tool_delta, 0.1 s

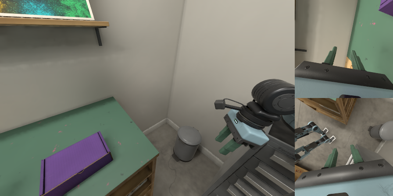R 261 334 204, -23 97 0, 30 8 95, 40. L -519 342 113, -30 15 94, 6 99 -14, 44. Base. Head -12 34. Camera 486, 0 56 83, 100 0 0

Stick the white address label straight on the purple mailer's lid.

R500500500 L456505470499496500500 B500500500 E500500
